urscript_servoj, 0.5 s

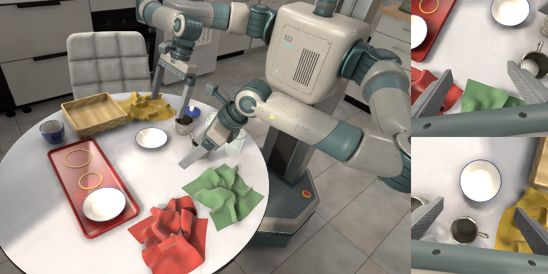R joints 90 45 -80 125 -100 95 -102, 561 -198 863, 28 0 -96, 0 -100 0, 128. L joints 88 33 -82 106 86 -66 8, 640 21 857, 22 -46 -86, -90 -43 0, 100. Torso joints 539. Camera 1058 428 1409, -58 -50 -64, -72 69 11
servoj([1.5771, 0.7857, -1.3971, 2.1766, -1.7501, 1.6601, -1.7760]) # right
rq_move(0) # right
servoj([1.5324, 0.5811, -1.4396, 1.8416, 1.4927, -1.1560, 0.1396]) # left
rq_move(57) # left
set_torso([0.539])

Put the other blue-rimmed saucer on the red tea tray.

servoj([1.5189, 0.7768, -1.4333, 2.1257, -1.9186, 1.5891, -1.8178]) # right
servoj([1.5135, 0.6605, -1.4219, 2.0579, 1.6088, -1.1631, -0.0471]) # left
rq_move(63) # left
